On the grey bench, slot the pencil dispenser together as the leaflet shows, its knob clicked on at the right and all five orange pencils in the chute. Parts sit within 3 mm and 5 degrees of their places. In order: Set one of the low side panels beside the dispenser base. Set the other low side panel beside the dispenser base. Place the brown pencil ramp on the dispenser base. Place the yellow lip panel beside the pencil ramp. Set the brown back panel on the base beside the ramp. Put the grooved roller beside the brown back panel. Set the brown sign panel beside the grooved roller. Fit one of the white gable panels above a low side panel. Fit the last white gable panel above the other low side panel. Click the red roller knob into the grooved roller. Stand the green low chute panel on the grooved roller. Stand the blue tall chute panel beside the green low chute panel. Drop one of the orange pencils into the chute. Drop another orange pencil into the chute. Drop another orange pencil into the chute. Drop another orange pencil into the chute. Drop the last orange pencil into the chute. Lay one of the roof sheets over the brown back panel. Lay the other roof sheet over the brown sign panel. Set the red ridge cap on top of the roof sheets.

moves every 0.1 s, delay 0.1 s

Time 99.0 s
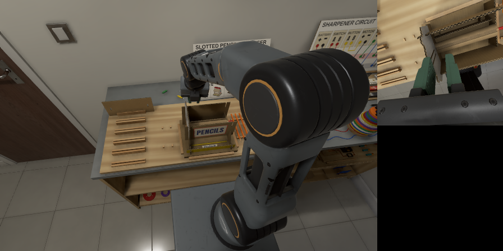C555 R505623371501596527600500497020e528537287 E492555

R554499521500520500500
R556500522500520500500
R556500522500519499500
R555500522500519499500
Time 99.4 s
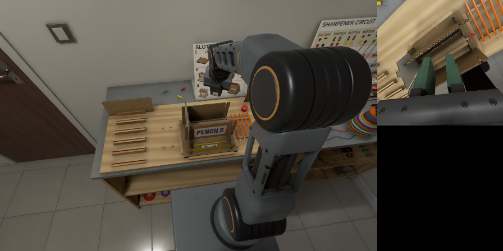C555 R528622380508597525595501468020e532538291 E492555

R556501522500520499500
R556501522500520499500
R555501522501520499500
R555501522501520499500
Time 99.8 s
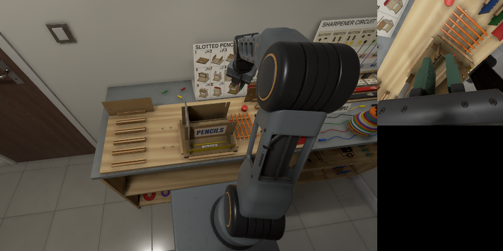C555 R552622389515597521581500441020e537542300 E492555

R554503522500519500500
R553508521500519500500
R552515520500520499500
R549523519500520499500
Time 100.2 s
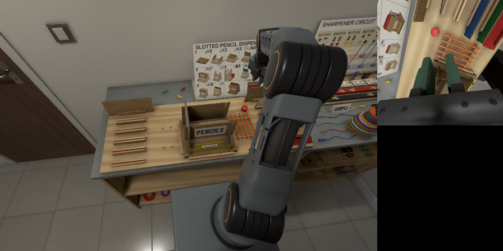C555 R575624399521597516560500420020e545549312 E492555

R547530519501520499500
R546533518501520499500
R544533517501519499500
R540530516500517500500
